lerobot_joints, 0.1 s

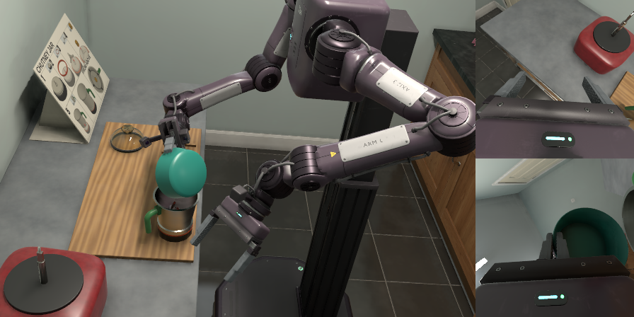R joints 17 -4 -22 58 -71 22 -85, 432 177 266, 2 97 25, -31 24 -92, 7. L joints 88 132 -123 133 -13 -38 -83, 313 527 264, 56 43 -71, 61 -80 0, 110. Torso joints 884. Base. Camera 364 1357 1148, -7 -80 -60, -99 1 10
{"right_j1.pos": 17.2, "right_j2.pos": -4.0, "right_j3.pos": -21.6, "right_j4.pos": 58.2, "right_j5.pos": -71.4, "right_j6.pos": 22.3, "right_j7.pos": -84.6, "right_grip.pos": 6, "left_j1.pos": 88.3, "left_j2.pos": 131.7, "left_j3.pos": -123.4, "left_j4.pos": 133.0, "left_j5.pos": -13.4, "left_j6.pos": -38.4, "left_j7.pos": -83.3, "left_grip.pos": 100, "t1.pos": 884.1, "forward.pos": 0.0, "left.pos": 0.0, "turn_left.pos": 0.0}

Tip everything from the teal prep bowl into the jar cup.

{"right_j1.pos": 22.2, "right_j2.pos": -3.0, "right_j3.pos": -25.9, "right_j4.pos": 49.0, "right_j5.pos": -71.8, "right_j6.pos": 32.5, "right_j7.pos": -83.7, "right_grip.pos": 0, "left_j1.pos": 88.3, "left_j2.pos": 131.6, "left_j3.pos": -123.7, "left_j4.pos": 132.9, "left_j5.pos": -13.0, "left_j6.pos": -38.4, "left_j7.pos": -83.5, "left_grip.pos": 100, "t1.pos": 885.2, "forward.pos": 0.0, "left.pos": 0.0, "turn_left.pos": 0.0}
